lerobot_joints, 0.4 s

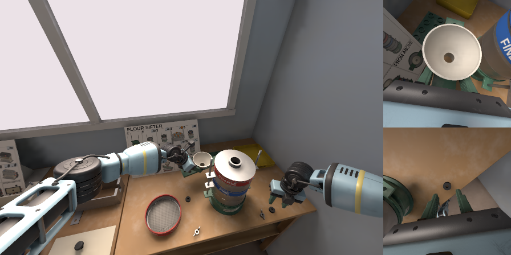R joints 75 62 -96 97 -106 64 -123, 408 -380 75, 1 0 -100, -31 -95 -1, 42. L joints 79 13 -98 60 -83 32 -27, 580 -26 110, 27 -59 -76, -91 -42 1, 53. Torso joints 514. Base. Camera 106 1 696, 82 1 -57, 1 -100 0
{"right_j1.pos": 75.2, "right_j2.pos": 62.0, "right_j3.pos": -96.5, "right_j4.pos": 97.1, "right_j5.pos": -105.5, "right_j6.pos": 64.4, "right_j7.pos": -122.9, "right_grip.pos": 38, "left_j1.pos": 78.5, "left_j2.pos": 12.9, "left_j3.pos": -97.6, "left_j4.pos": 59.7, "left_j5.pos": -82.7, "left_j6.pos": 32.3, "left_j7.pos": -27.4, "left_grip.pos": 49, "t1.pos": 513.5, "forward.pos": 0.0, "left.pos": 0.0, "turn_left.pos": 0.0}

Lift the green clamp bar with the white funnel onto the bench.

{"right_j1.pos": 75.1, "right_j2.pos": 62.0, "right_j3.pos": -96.5, "right_j4.pos": 97.0, "right_j5.pos": -105.5, "right_j6.pos": 64.4, "right_j7.pos": -122.9, "right_grip.pos": 38, "left_j1.pos": 70.6, "left_j2.pos": 10.3, "left_j3.pos": -97.8, "left_j4.pos": 52.9, "left_j5.pos": -83.4, "left_j6.pos": 26.8, "left_j7.pos": -31.5, "left_grip.pos": 40, "t1.pos": 513.7, "forward.pos": -0.1, "left.pos": 0.1, "turn_left.pos": 0.0}
